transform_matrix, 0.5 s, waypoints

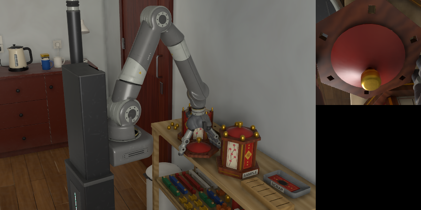R 456 1 48, 6 -1 -100, 99 -13 6, 152, tips 0 -94 175, 30 92 177, 0 92 177, -30 92 177. Base. Camera -559 -1283 826, 49 81 -33, 85 -52 0
matrix: 0.130 0.990 0.055 0.456 0.992 -0.129 -0.006 0.001 0.001 0.055 -0.998 0.048; gripper: 0.152; thumb: 0.000 -0.094 0.175; index: 0.030 0.092 0.177; middle: 0.000 0.092 0.177; ring: -0.030 0.092 0.177
base: 0.000 0.000 0.000

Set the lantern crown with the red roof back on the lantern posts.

matrix: 0.091 0.994 0.053 0.463 0.996 -0.091 0.003 0.012 0.007 0.052 -0.999 0.198; gripper: 0.148; thumb: 0.000 -0.064 0.184; index: 0.030 0.079 0.181; middle: 0.000 0.073 0.182; ring: -0.030 0.079 0.181
base: 0.000 0.000 -0.001
